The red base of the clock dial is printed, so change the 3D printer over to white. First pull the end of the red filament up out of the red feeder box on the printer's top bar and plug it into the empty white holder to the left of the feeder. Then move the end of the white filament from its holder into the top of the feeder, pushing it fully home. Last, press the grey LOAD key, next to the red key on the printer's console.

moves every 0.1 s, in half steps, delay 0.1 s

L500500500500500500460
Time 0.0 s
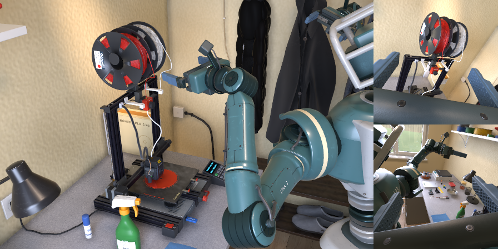C527 R598572552435506425428463559110e671633579 L489580494441507580579485560110e520628394

L497498506500504500460
L489498517501512502460
L482498530504522503460
L476496541505530504460
L472498546507534505460
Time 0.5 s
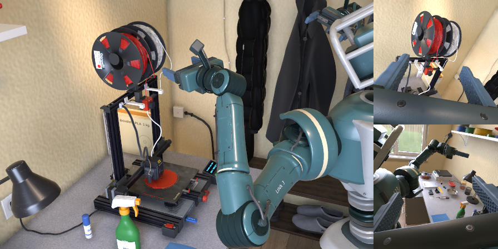C527 R598572552435506425428463559110e671633579 L486580499451505587586486549076e517629396

L471500549509534504468
L474504550513532504500
L476508549520530503500
L479514547523524501500
L485518546527520500500
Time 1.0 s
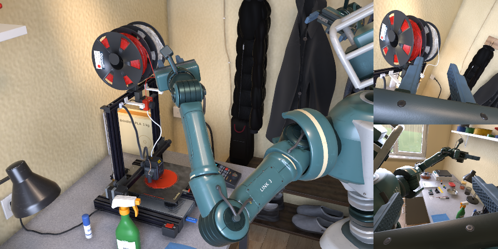C527 R598572552435506425428463559110e671633579 L479581512480491598597485519040e508634404

L493524542531512495500
L496532540534504491500
L502532535525498492500
L506526529513494495500
L510522524507494496500
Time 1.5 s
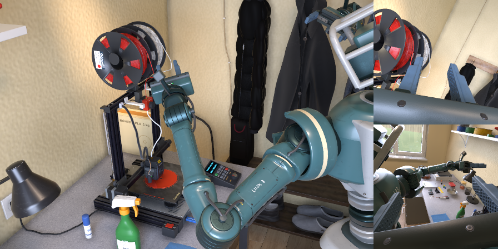C527 R598572552435506425428463559110e671633579 L478588523485468593597476508040e506641408

L511518521505494497500
L512520523504494498500
Re500500500 L513522534500492500500e486436512
L514526553491488505500e470438534
L515532569483484506500e458444553
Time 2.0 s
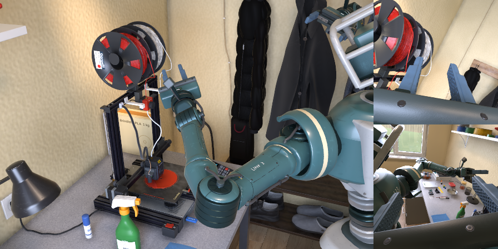C527 R598572552435506425428463559110e671633578 L481594531478465591596475513040e505622406

L517540577480478510500e447464568
L518546578481474512500e440484589
L513548568482470509500
L507548553483466506500
L500544538487466505500
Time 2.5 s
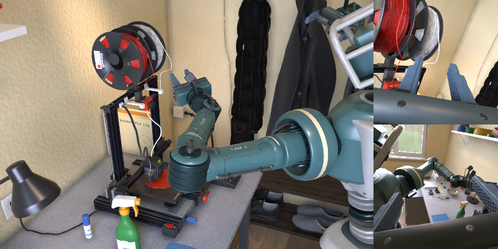C527 R598572552435506425428463559110e671633579 L485605551459477588591486539040e491615426

L492540529488466502500
L484534522487466500500
L478530518488466499500
L472526516489466497500
L471524513489466497500
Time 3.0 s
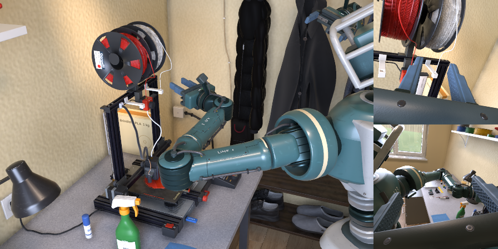C527 R598572552435506425428463559110e671633579 L482615558433487573574493567040e483631450

L470520511489466497500
L471518508488466495500
L474514507490468494500
L479510507493472495500
L484506504494480497500
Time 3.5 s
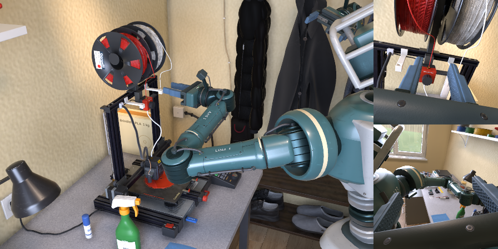C527 R598572552435506425428463559110e671633579 L474620561413497550550498587040e484640469

L488504502495486498500
hold
hold
hold
L486506507500500500482
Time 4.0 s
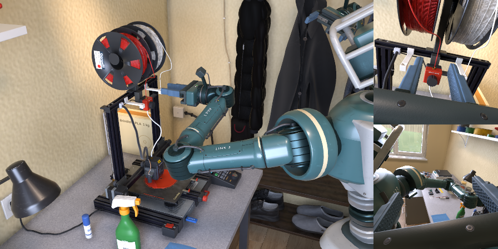C527 R598572552435506425428463559110e671633579 L472621561409500542542500591040e485641475

L472512515
L462520522
L457526527
L455526530
L452520529
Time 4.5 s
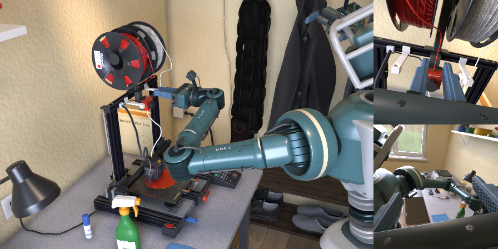C527 R598572552435506425428463559110e671633579 L463626567409500542542500591022e486642475

L454510524
L458504519
L467502515
L478500509
L489500506
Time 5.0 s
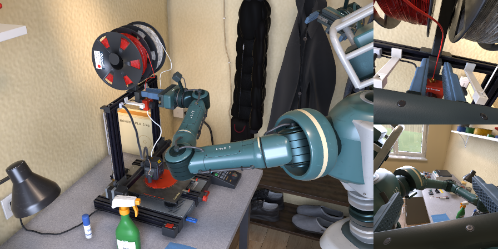C527 R598572552435506425428463559110e671633579 L452628572409500542542500591022e486643477

L498500501
hold
L499500498500500500478
hold
L500500500
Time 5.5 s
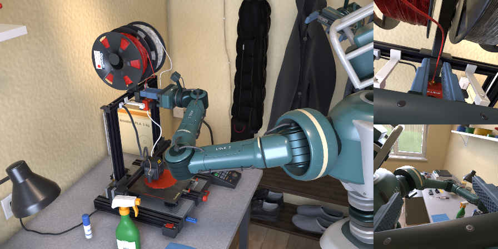C527 R598572552435506425428463559110e671633579 L451628573409500542542500591015e486643477

hold
hold
hold
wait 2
L500492500
L500486500
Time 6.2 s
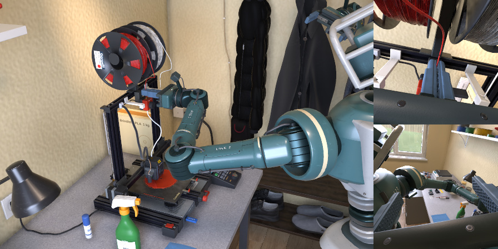C527 R598572552435506425428463559110e671633579 L451628573409500542542500591001e486643477

L500478500500500500500e497486504
L502470499
L509460491
L518454477
L516460453
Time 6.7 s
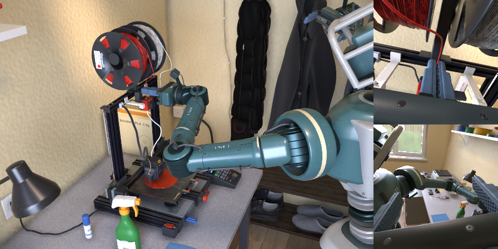C527 R597572553435506425428463559110e671633579 L452626573410502542542500591002e486641477

L507468431
L491482417
L482506439
L479512464
L484508474
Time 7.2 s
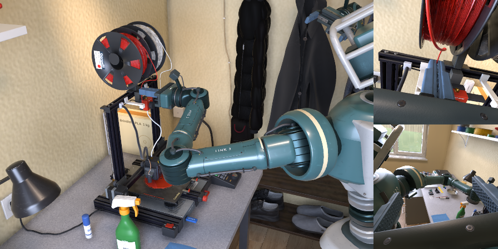C527 R598572552435506425428463559110e671633578 L450622557409500542542500591001e483637463

L493504481500498500500
hold
hold
hold
R498502501
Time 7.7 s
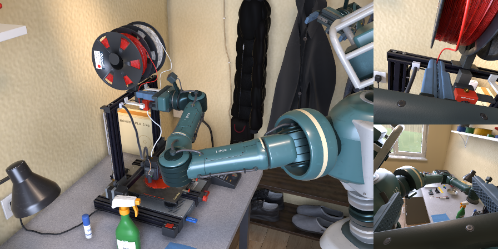C527 R598572552435506425428463559110e671633579 L449622554409500542542500591001e483635459

R486510516500504500500 L500494500
R470520534500508500500 L498488501
R451532545500510500500 L498486501
R436540551500512500500 L500488500
R430542552500514500500 L505492497
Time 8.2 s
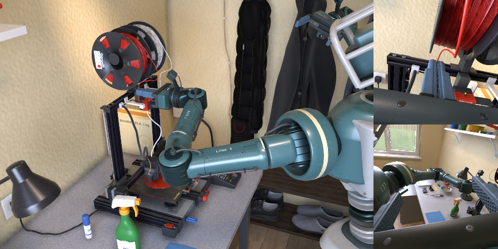C527 R590577559430506429432463563110e669634578 L449620554409500542542500591001e483635459

R426542548500514500500 L510496497
R423540542500516500500
R420540537500516500500
R417540532500514500500
R415540528500514500500
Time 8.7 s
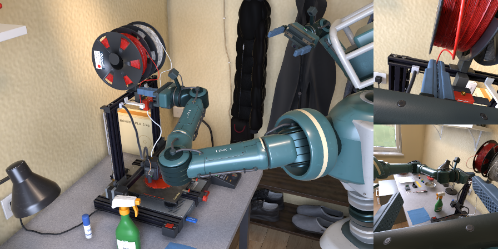C527 R569589571421506439441462572110e660637578 L450619554409500542542500591001e483635459

R416538525500516500500
R415538524500516500500
R415538519500514500500
R413538516500512500500
R414536513500508500500
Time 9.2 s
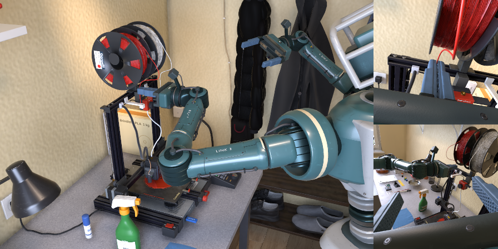C527 R545599577414506449451463579110e648639575 L450619554409500542542500591001e483635459

R412536509
R413536507
R415532506500502500500
R421528505
R429524503
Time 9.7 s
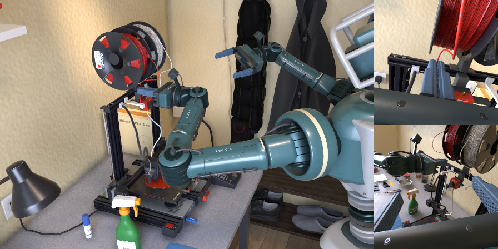C527 R522609580413506451453463580110e630635569 L450619554409500542542500591001e483635459

R446518501
R463512499
R482506500
hold
hold
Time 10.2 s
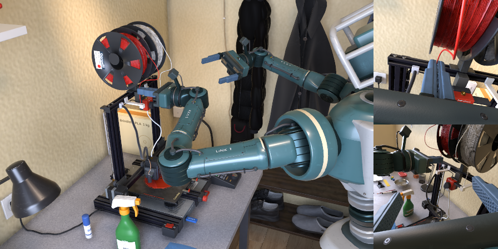C527 R511613579413507451453463580110e617626561 L450619554409500542542500591001e483635459

hold
L505500497
L510502497
L506506499
L503508501
L501512502
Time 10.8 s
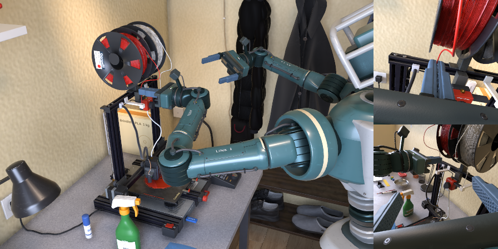C527 R511613579413507452453463580110e617626561 L451620554409500542542500591001e483635459

L500514500
L500512500
L500510500
L501512502
L501514502
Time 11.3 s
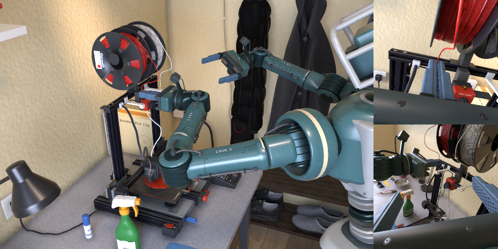C527 R511613579413507452453463580110e617626561 L451622554409499542542500591001e483635459

R498502501
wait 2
R498500501
hold
L501508502
L501506502
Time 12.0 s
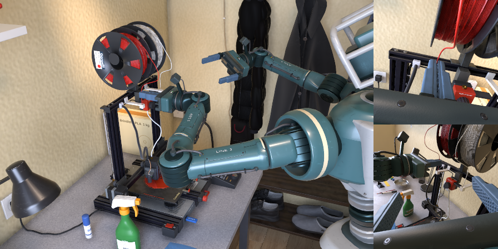C527 R511613579413506452453463580110e617626561 L451622553409499541541500591001e483636459

L501502502
L501500502
hold
hold
L501498502499500498521
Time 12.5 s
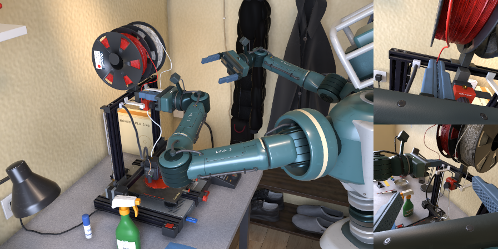C527 R511613579413507452453463580110e617626561 L451622553409500541541500591001e483636459

hold
hold
hold
L499500498
hold
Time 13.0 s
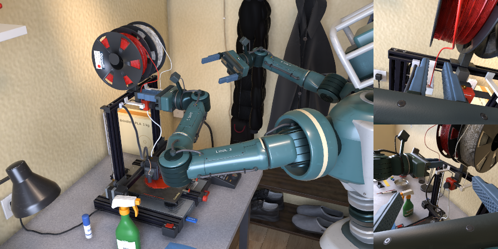C527 R511613579413507452453463580110e617626561 L451622554409500541541500591022e483635459

hold
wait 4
R522500509 L520500494
R549498517 L540502495
R578496525 L551504516
R594492526 L552508540
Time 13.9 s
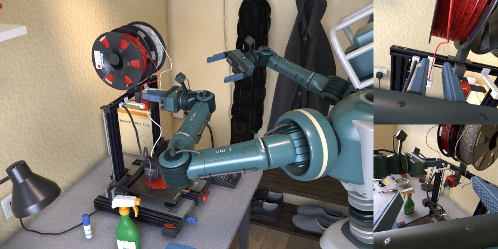C527 R518613582413506452453463580110e622630565 L457622553409500541541500591022e483636459

R600490523 L546510559
R602486519 L538510566
R603482512 L533510568
R603480508 L530508570
R602476501 L524506569
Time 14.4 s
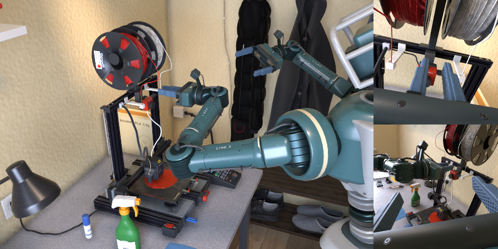C527 R546609587412506452454463580110e645641574 L468625570409501541541500591022e487643479

R600472498500498500500 L517506563501502502500e520500557
R593472492 L504504547
R578474489 L495500530
R557480488 L495500516
R537488492
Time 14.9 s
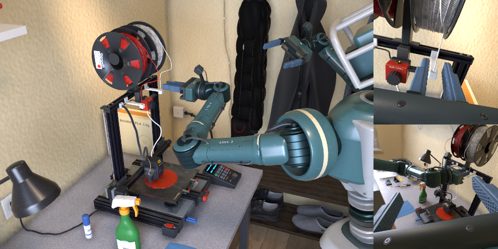C527 R570602586413506452453463580110e665644576 L471626583409500542542500591022e492644492

R519492497
hold
hold
hold
hold
L483502506
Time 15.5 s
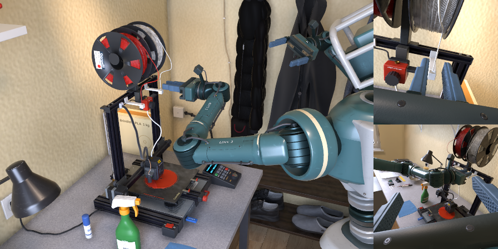C527 R574601585413506451453463580110e669645576 L471626583409500542542500591022e492644493

L468502512
L466502513
L474502511
L488500506
hold
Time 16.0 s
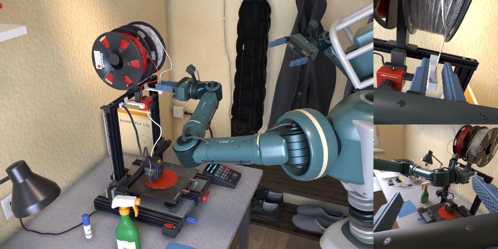C527 R574601585413506451453463580110e669645576 L464627586409500542542500591022e492644493

L500500500
L500500500500500500478
hold
hold
hold
hold
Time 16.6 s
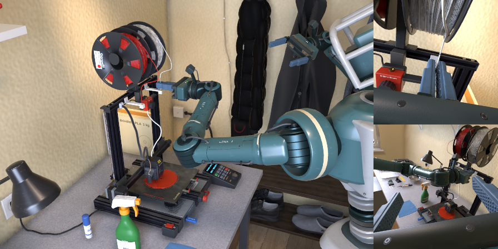C527 R574601585413506451453463580110e669645576 L464627586409500542542500591002e492643493

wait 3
L500494500
L500486500
L500480500
L499482498
L494486485
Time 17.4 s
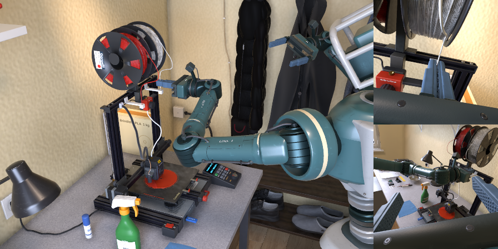C527 R574601585413506451453463580110e669645576 L464624586409500542542499591001e492643493

L488488468
L479494455
L472498449
L463502454
L457506464
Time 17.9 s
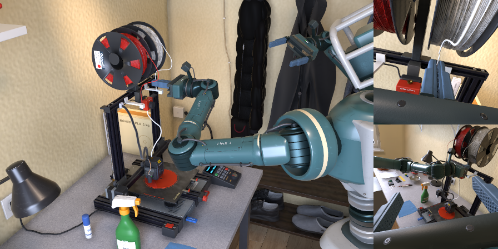C527 R574601585413506451453463580110e669645576 L459622577409500542542500591001e488641484

L463512481
L475516495
L488510502
L496504502
hold
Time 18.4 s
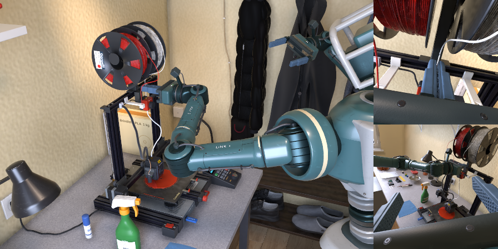C527 R574601585413506451453463580110e669645576 L451624573409500542542500591001e486641477

hold
L500506500
L500514500
L500516500
L500516500
L500514500
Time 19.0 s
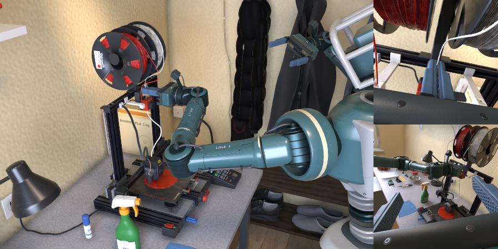C527 R574601585413506451453463580110e669645576 L451627573409500542542500591001e486642477

L500512500
L500512500
L500516500
L500516500
L500518500
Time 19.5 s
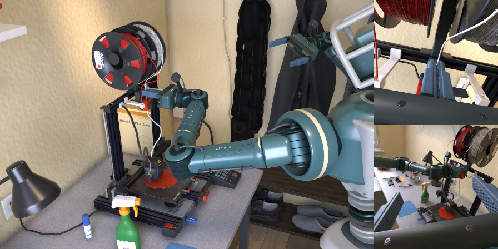C527 R574601585413506451453463580110e669645576 L451628573409499542542499591001e486642477

hold
hold
L500512500
L500506500
L500502500
L500498500
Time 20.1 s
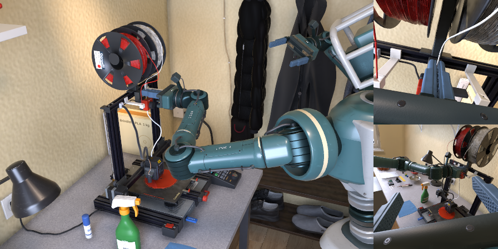C527 R574601585413506451453463580110e669645576 L451628573409499542542499591001e486642477

hold
hold
hold
L500498500497500499521
hold
hold
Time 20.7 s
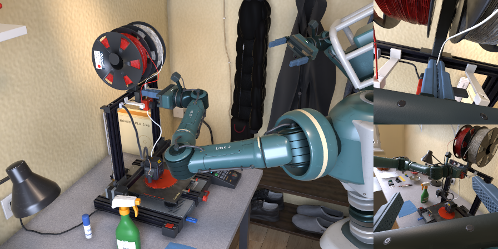C527 R574601585413506451453463580110e669645576 L451628573409500542542500591005e486642477

hold
hold
hold
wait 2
L519500493
L539502484500500500478
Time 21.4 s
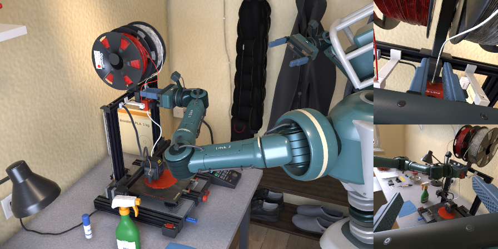C527 R574601585413506451453463580110e669645576 L452628572409500542542500591022e486642477

L557506480499500494500
L570514479495500487500
L582530489493502479500
L590546501491504473500
L587560516487504471500
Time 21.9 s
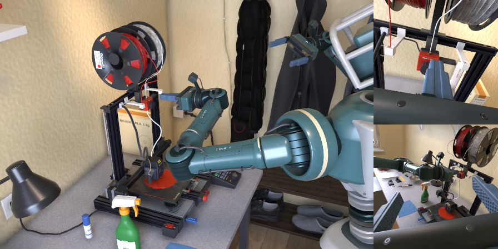C527 R574601585413506451453463580110e669645576 L470633568411512543543498590000e487644478

L581570530487506471500
L572578539487506471500
L565580543487504471500
L561580545487504471500
L562580547487504471500
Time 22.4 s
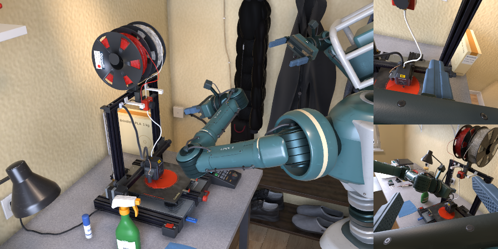C527 R574601585413506451453463580110e669645576 L491653577420542544547497588000e494652491

L563580544487502471500
L564580541485502472500
L563578539484500472500
L563578539484500472500
L566582536484498472500
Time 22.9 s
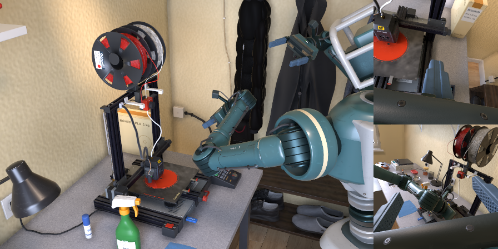C527 R574601585413506451453463580110e669645576 L509675589435567536547497588000e507659505

L564584532484498472500
L560584530484498474500
L557588527484498474500
L550592522487496475500
L543592518488496477500
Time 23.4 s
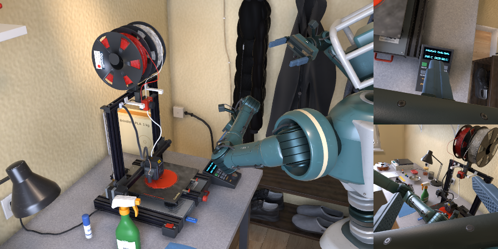C527 R574601585413506451453463580110e669645576 L525699597454586523544500590000e522664515

L531588513489498479500
L520576508494498483500
L513558504496498488500
L508538503498498492500
L503518501
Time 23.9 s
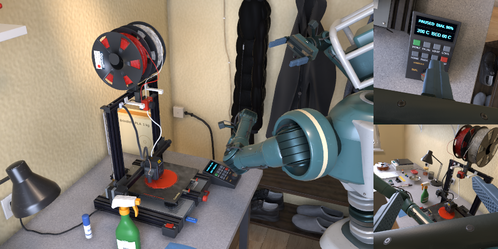C527 R574601585413506451453463580110e669645576 L532719599468593514542500591000e531668518

hold
hold
L497518499
L494538501
L495550503
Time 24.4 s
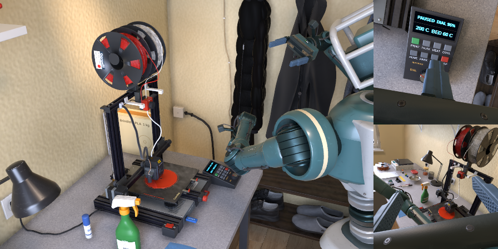C527 R574601585413506451453463580110e669645576 L532723599469594514541500591000e532668518

L493550504
L493542504
L493532504
L495522503
L496516502
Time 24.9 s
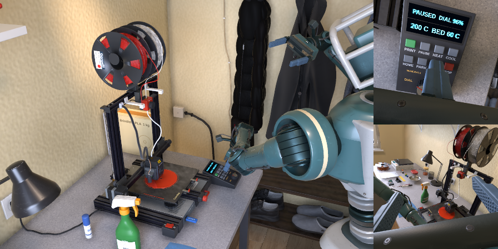C527 R574601585413506451453463580110e669645576 L530735600469594514541500591000e536669519

L496514502
L496514502
L496514502
hold
L496514502
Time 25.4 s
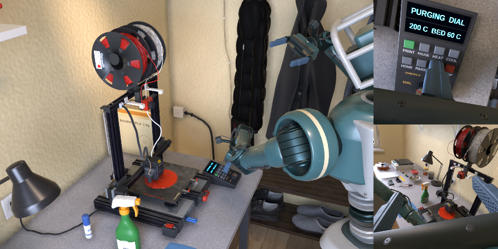C527 R574600585413506451453462580110e669645576 L530736600468594514542500591000e537669520

hold
hold
L498504501
L502486499499500498540
L504460498500500500540
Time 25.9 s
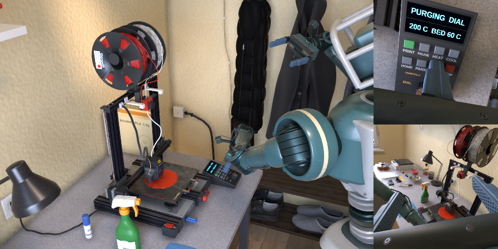C527 R574601585413506451453463580110e669645576 L530736600469594514542500591000e537669520

L505436497502500499540
L504426498500500500540
L498426501500500500540
L496432502500500500540
L496438502500500500540
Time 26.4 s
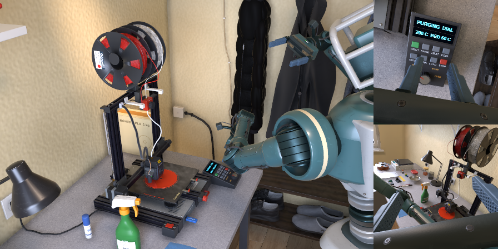C527 R574601585413506451453463580110e669645576 L531718600469594515542500591043e532667518

L496450502500500500540
L496466502498500501540
L496480502498500501540
L500492500500500500535
hold
